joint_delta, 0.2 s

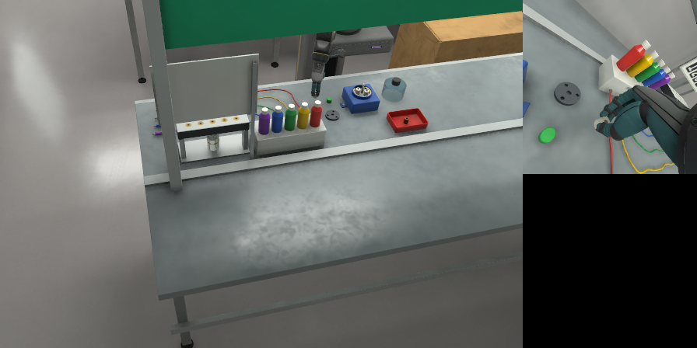R joints 41 22 8 121 -5 0 0, 448 -228 71, 1 0 -100, 87 -49 0, 10, tips 14 25 104, 20 46 106, 6 49 106. Torso joints 487. Base. Camera 1865 -761 1249, -66 16 -74, 19 98 3

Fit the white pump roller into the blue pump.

R773438791508563594324490t501513496i499494498m500493497 B500500500
